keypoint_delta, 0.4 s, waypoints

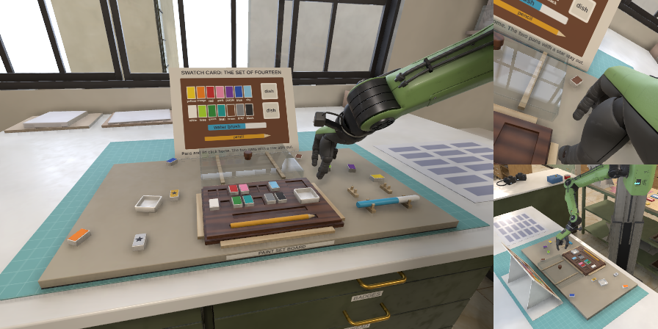R 178 266 533, -10 99 11, 1 -11 99, 24, tips 15 20 124, 15 74 126, 6 43 74, -10 40 66. Camera 337, 1 44 90, 100 -1 0

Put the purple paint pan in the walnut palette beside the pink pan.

R615518578493498500503500500t500500500i500500500m500500500r500500500
